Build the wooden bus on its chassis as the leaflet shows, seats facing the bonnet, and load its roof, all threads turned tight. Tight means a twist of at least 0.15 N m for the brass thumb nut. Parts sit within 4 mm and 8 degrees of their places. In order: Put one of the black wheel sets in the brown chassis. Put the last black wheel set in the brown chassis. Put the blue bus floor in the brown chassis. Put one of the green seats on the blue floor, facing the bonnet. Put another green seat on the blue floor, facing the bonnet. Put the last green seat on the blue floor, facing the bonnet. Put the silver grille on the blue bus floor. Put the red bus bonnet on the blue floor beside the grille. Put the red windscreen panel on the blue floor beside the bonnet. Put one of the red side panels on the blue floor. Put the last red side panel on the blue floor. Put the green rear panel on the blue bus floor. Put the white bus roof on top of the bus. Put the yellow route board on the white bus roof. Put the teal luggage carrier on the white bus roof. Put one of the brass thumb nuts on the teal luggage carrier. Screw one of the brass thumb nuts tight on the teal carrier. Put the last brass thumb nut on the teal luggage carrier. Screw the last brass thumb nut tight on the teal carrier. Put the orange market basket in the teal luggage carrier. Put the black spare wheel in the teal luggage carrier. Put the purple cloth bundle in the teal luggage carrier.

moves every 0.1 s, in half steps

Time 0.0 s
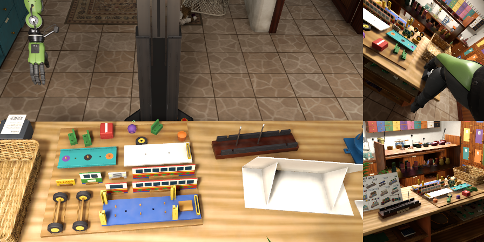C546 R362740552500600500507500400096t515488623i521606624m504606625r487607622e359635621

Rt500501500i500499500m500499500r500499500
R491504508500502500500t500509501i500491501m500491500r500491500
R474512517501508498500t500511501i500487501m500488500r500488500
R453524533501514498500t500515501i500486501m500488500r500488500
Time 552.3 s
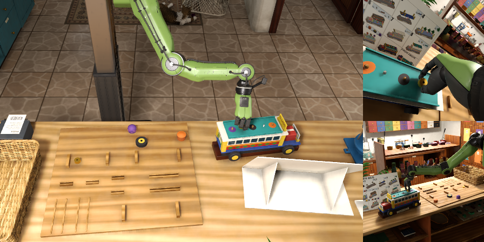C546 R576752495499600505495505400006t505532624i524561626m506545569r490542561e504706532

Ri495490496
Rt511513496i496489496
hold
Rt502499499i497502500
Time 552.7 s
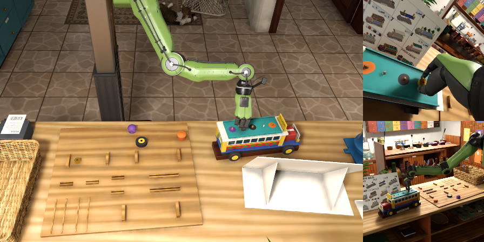C546 R576752495499600505495505400010t515529625i517564625m506545569r490542561e504706532

Rt500496499i498504500
Rt499496500i499504500
Rt495498500i504502500
Rt489501500i510499500
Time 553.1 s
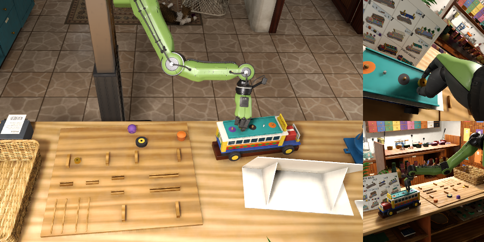C546 R576752495499600505495505400016t514525624i516568626m506545569r490542561e504706532

Rt486505500i514495500
Rt488507500i512494500
Rt496509500i505492499
Rt504511499i497489498
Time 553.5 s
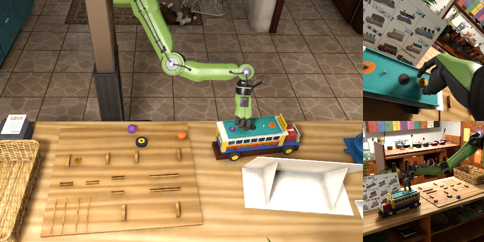C546 R576752495499600505495505400009t500530625i530563626m506545569r490542561e504706532

Rt509513499i493487497
Rt511509499
Rt511508499i495493497
Ri495493497
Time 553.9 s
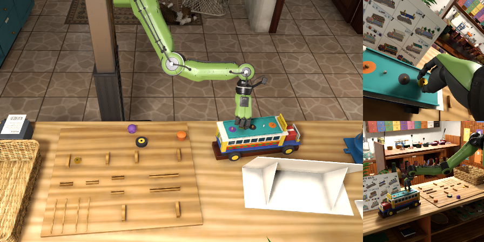C546 R576752495499600505495505400003t503534625i527558625m506545569r490542561e504706532

Rt511509498i495493497
Rt511510497i494492497
Rt511511496
Rt511512496i494491496
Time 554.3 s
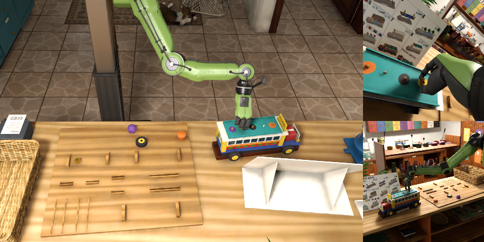C546 R577752495500600505495505400008t509530625i522561626m506545569r490542561e504706532

Rt510513496
Ri497489496
Rt502500499i497501500
Rt501497499i498504500
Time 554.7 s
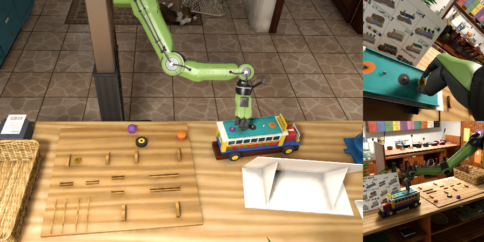C546 R576752495499600505495505400011t516529625i516564626m506545569r490542561e504706532

Rt500496499i499505500
Rt497497500i502504500
Rt491500500i508501500
Rt486504500i513496500
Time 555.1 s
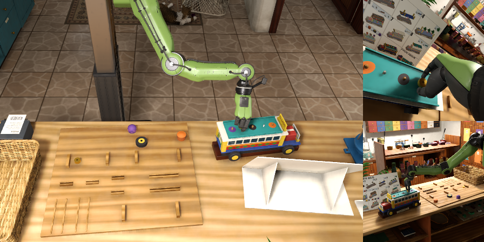C546 R576752495499600505495505400017t512525624i518569626m506545569r490542561e504706532

Rt486507500i513493500
Rt492508500i507492500
Rt501510500i499491499
Rt508513499i494488497
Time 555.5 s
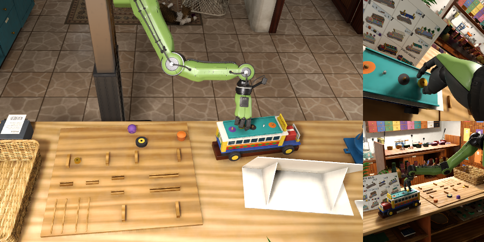C546 R576752495499600505495505400004t500533624i530560626m506545569r490542561e504706532

Rt510513498i493488496
Rt511508499i495492497
Rt512508499
Rt512508498i495492497
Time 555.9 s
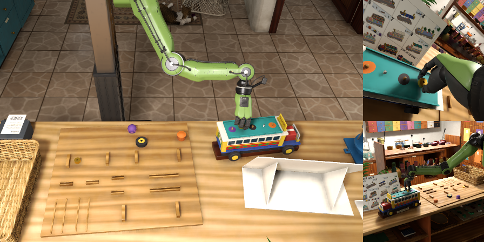C546 R576752495499600505495505400003t503533625i526559626m506545569r490542561e504706532

Rt512509497
Rt512510497i494492496
Rt511511496i494491496
Rt511512496i495490496
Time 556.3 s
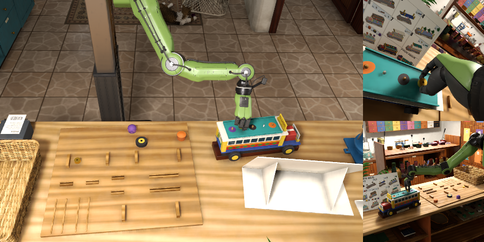C546 R576752495499600505495505400008t509530625i520562626m506545569r490542561e504706532

Rt510513496i497489496
hold
Rt502498500i498503500
Rt501496500i499505500
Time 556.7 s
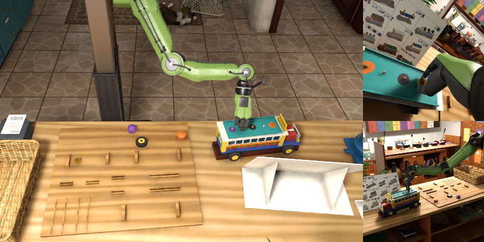C546 R576752495499600505495505400010t515529625i516564625m506545569r490542561e504706532

Rt499496500i500505500
Rt494498500i505502500
Rt488502500i511498500
Rt485506500i514494500
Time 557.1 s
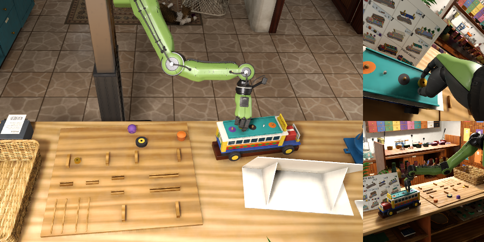C546 R576752495499600505495505400015t510526625i521568626m506545569r490542561e504706532

Rt489508500i510493500
Rt498509499i503492499
Rt506511499i496489498
Rt510512498i493487497
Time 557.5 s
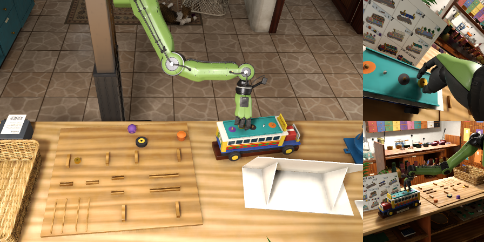C546 R576752495499600505495505400003t500534624i530560625m506545569r490542561e504706532

Rt511508500i495492498
Rt511507499i495492497
Ri495492497
Rt511509497i494492496
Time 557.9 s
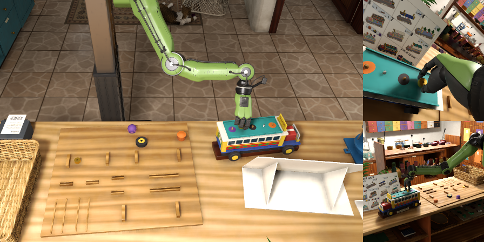C546 R576752495500600505495505400004t504533625i526559626m506545569r490542561e504706532

Rt511510497i494492496
Rt512510497i494491496
Rt512512496i495490496
Rt511513496i496489496
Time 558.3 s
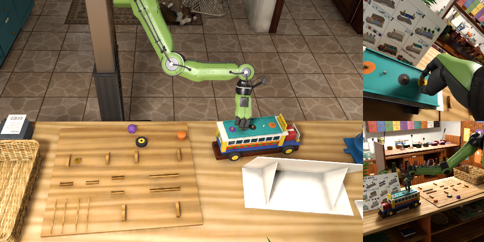C546 R576752495499600505495505400009t510530625i519563626m506545569r490542561e504706532

hold
Rt503500499i498501500
Rt501497499i499504500
Rt501496499i500505500
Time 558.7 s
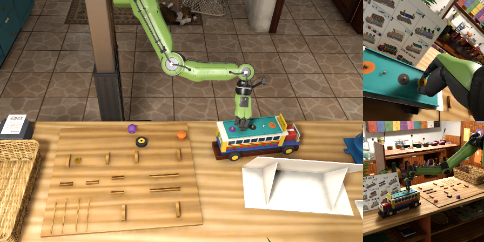C546 R576752495499600505495505400012t515528624i515566626m506545569r490542561e504706532

Rt497497500i504503500
Rt490500500i509500500
Rt486504500i513495500
Rt486507500i512493500
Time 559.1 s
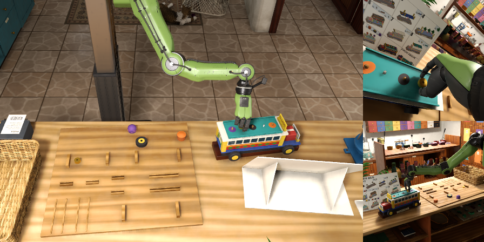C546 R576752495499600505495505400016t509526624i522568626m506545569r490542561e504706532

Rt494508500i506492499
Rt503511500i499490499
Rt510513499i494487497
Rt512509499i494490497
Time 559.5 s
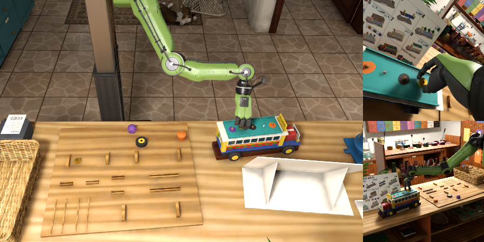C546 R576752495499600505495505400002t501534624i529558625m506545569r490542561e504706532

hold
Rt511508499i495492497
Rt511509498i494492497
Rt511509497i493492496
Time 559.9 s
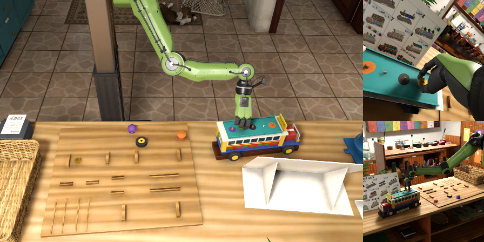C546 R576752495499600505495505400004t505533625i526559626m506545569r490542561e504706532

Rt511510497i493492496
Rt511511496i494490496
Rt510513496i496489496
Rt509514496i497488497
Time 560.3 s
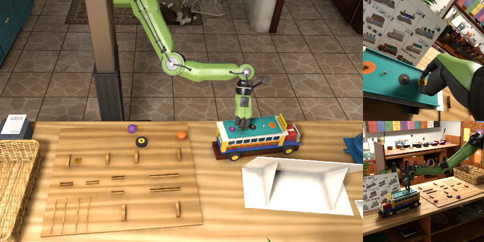C546 R577752495499600505495505400010t512529625i519563626m506545569r490542561e504706532

Rt503501499i497501500
Rt501498500i498503500
Rt499496499i499505499
Rt497497500i501503500
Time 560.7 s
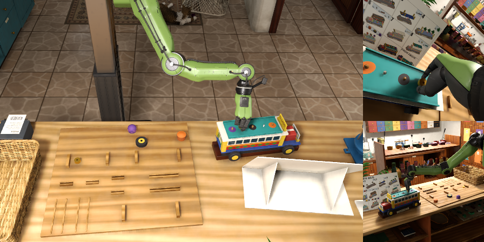C546 R576752495499600505495505400014t516527625i515567626m506545569r490542561e504706532

Rt492499500i507501500
Rt487503500i512497500
Rt486506500i514494500
Rt491508500i509493500
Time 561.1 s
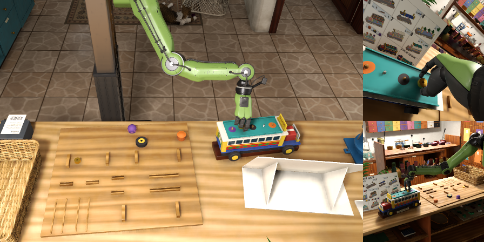C546 R576752495499600505495505400012t503528625i527566626m506545569r490542561e504706532

Rt499509500i501491499
Rt507512499i495488497
Rt510513498i493487496
Rt511509499i495492498
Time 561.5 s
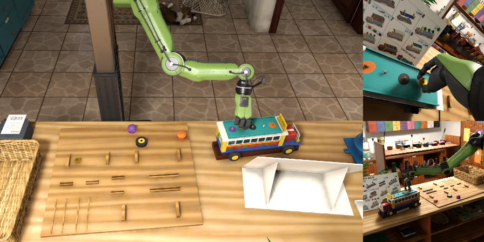C546 R576752495499600505495505400002t501534625i528557625m506545569r490542561e504706532

Rt511508499
Rt511508498i495493497
Rt511509497i494492496
Rt511510497i494492496
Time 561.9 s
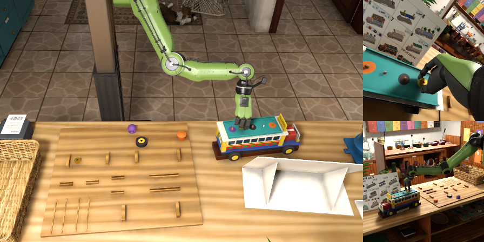C546 R576752495500600505495505400006t506531625i525560626m506545569r490542561e504706532

Rt511511496i494491496
Rt510513496i495491496
Rt509514496
Rt507514496i498489497
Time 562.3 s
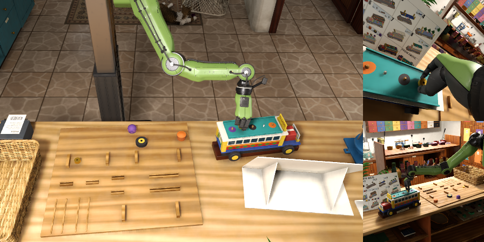C546 R577752495500600505495505400010t514529625i518563625m506545569r490542561e504706532

Rt501499499i497502500
Rt500496499i498505500
Rt498496500i500505500
Rt494498500i505503500
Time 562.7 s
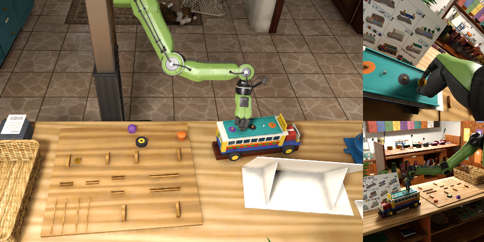C546 R576752495499600505495505400015t516526624i515567626m506545569r490542561e504706532

Rt488501500i510499500
Rt485505500i513495500
Rt488507500i512493500
Rt496509500i504492500
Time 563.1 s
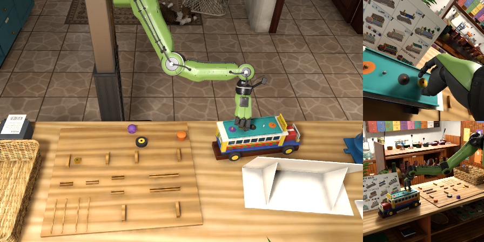C546 R576752495499600505495505400011t501529625i529564626m506545569r490542561e504706532

Rt505511499i497489498
Rt510513498i493487496
Rt512509499i495491497
Ri495492497
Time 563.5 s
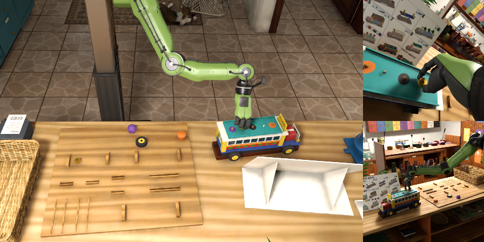C546 R576752495499600505495505400001t502535624i528558625m506545569r490542561e504706532

Rt511508499
Rt511509498i495492497
Rt511509497i494492496
Rt512510496i494492496
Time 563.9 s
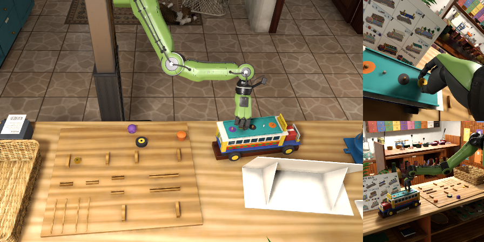C546 R576752495499600505495505400005t505533625i525560626m506545569r490542561e504706532

Rt512511496i494491496
Rt511512496i496490496
Ri497489496
Rt504500500i497501500
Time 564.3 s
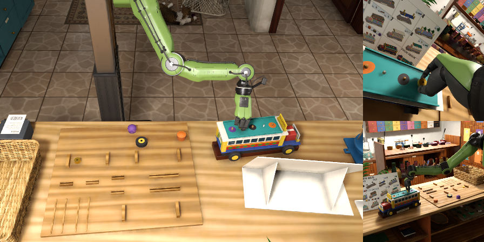C546 R576752495499600505495505400010t514530624i517563625m506545569r490542561e504706532

Rt502497500i498504500
Rt501496500i499505501
Rt498497500i503503500
Rt491499500i508501500
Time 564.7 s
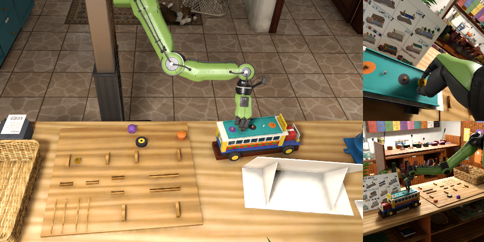C546 R576752495499600505495505400016t515526625i516568626m506545569r490542561e504706532

Rt486503500i513496500
Rt486507500i513494500
Rt492508500i507492500
Rt501510499i499491498
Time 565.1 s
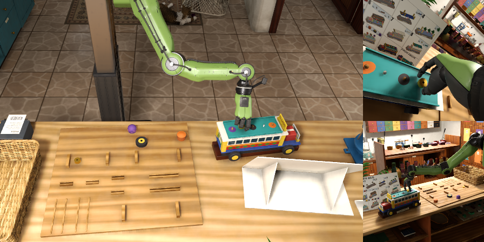C546 R576752495499600505495505400008t500531625i531563626m506545569r490542561e504706532

Rt508513498i494488497
Rt510512498i493488496
Rt511508499i496492498
R500500500t511507499i496492497
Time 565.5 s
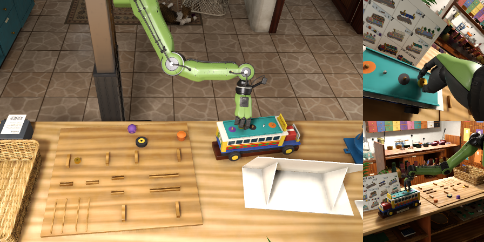C546 R576752495499600505495505400002t502535624i527558625m506545569r490542561e504706532

Rt512508499i496492497
Rt512508498i494492497
Rt512509497i493492496
Rt513510496
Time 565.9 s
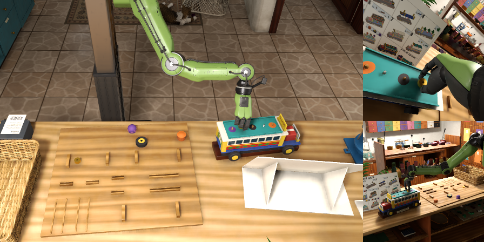C546 R576752495500600505495505400007t507531625i523561626m506545569r490542561e504706532

Ri495490496
Rt510513496i496489496
hold
Rt503499500i498502500
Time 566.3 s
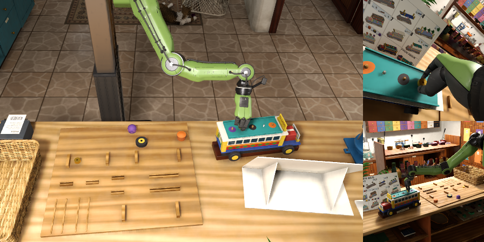C546 R576752495499600505495505400010t515529625i515564625m506545569r490542561e504706532

Rt501496499i500505500
Rt499496499i501504500
Rt494498500i506502500
Rt488502500i511498500
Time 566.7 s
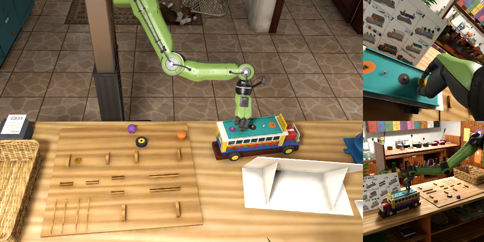C546 R576752495499600505495505400016t515526624i516568625m506545569r490542561e504706532

Rt486506500i514494500
Rt490508500i510493500
Rt498509500i503492499
Rt506511499i496489498
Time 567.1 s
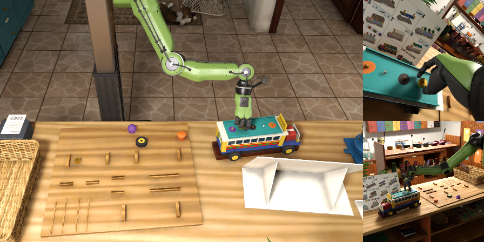C546 R576752495499600505495505400005t500533624i531561625m506545569r490542561e504706532

Rt509512499i493487497
Rt511508500i495491498
Rt511508499i495492497
Ri495492497
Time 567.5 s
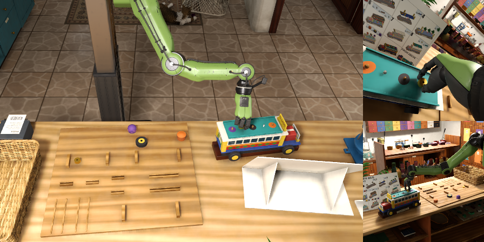C546 R576752495499600505495505400003t503534625i528558626m506545569r490542561e504706532

Rt511509497i494492496
Rt511510497i494491496
Rt512511496i494491496
Ri494490496
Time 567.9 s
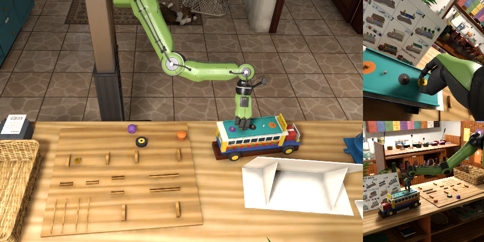C546 R576752495499600505495505400008t509530625i522562626m506545569r490542561e504706532

Rt510513496i495489496
hold
Rt502500499i498501500
Rt500496499i499504500
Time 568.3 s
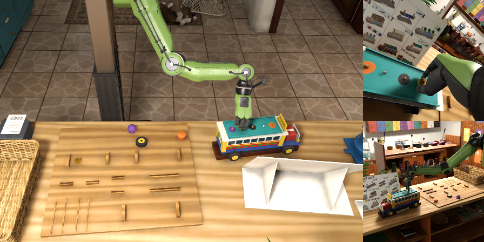C546 R576752495499600505495505400010t517529625i516564626m506545569r490542561e504706532

Rt499496499i500505500
Rt495497500i503503500
Rt490500500i509500500
Rt485505500i513495500
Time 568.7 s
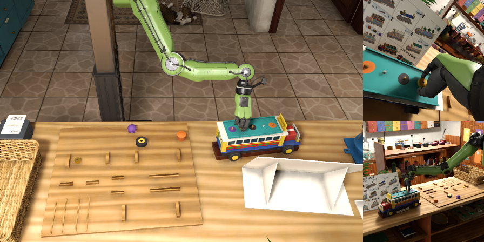C546 R576752495499600505495505400016t512525624i519568626m506545569r490542561e504706532

Rt486507500i512493500
Rt494508500i506492499
Rt503511499i498490498
Rt510513499i494488497
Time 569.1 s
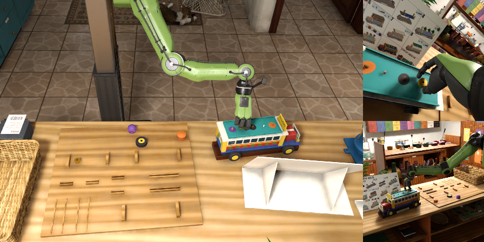C546 R576752495499600505495505400003t500533624i530559625m506545569r490542561e504706532

Rt512509500i494491498
hold
Rt511508498i495492497
Rt511509498i495492497
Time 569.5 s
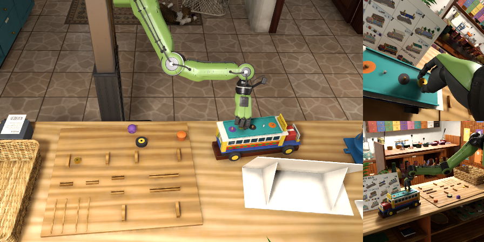C546 R576752495499600505495505400004t504533625i527558626m506545569r490542561e504706532

Rt511510497i494492496
Rt512511497i494491496
Rt511512496i494491496
Rt510513496i495489496
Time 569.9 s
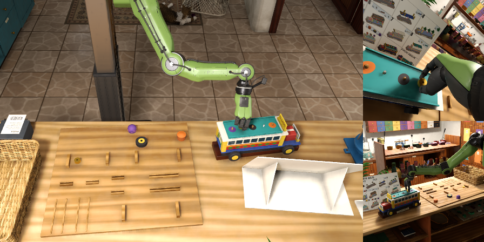C546 R576752495499600505495505400009t510530625i520563626m506545569r490542561e504706532

Rt509513495
Rt503500499i497501500
Rt501498499i499503500
Rt500496500i499505500
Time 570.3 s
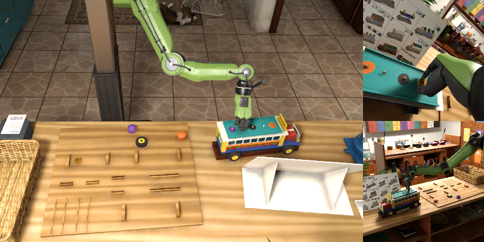C546 R576752495499600505495505400012t515528624i515565626m506545569r490542561e504706532

Rt498497500i501504500
Rt493499500i507501500
Rt487503500i512497500
Rt486506500i514494500
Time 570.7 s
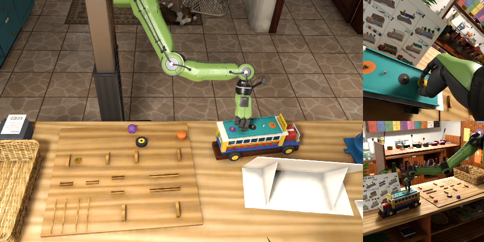C546 R576752495499600505495505400015t509526624i522567626m506545569r490542561e504706532

Rt491508500i509493500
Rt499509500i501491499
Rt507512499i495488497
Rt510513498i493487496
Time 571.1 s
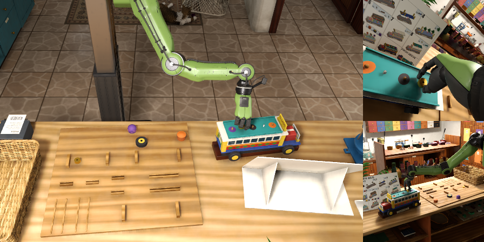C546 R576752495499600505495505400002t501535625i529558625m506545569r490542561e504706532

Rt511508499i495492497
hold
Rt511507499i495492497
Rt511508498i494492497
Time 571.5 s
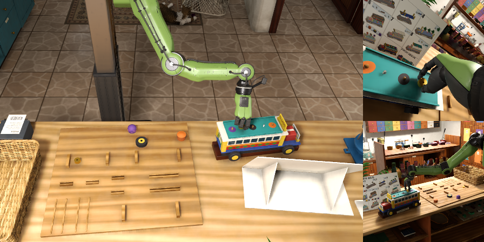C546 R576752495499600505495505400003t504534625i526559625m506545569r490542561e504706532

Rt512509497i494492496
Rt512510496i494491496
Rt512512496i495490496
Ri496489496
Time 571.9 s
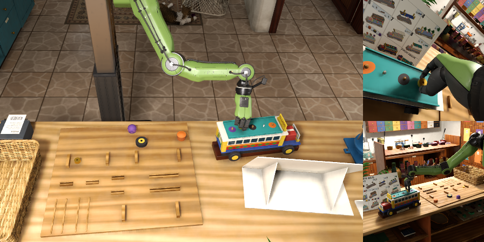C546 R576752495499600505495505400009t511530625i519563626m506545569r490542561e504706532

hold
Rt503499499i498502500
Rt502496499i499505500
Rt500496500
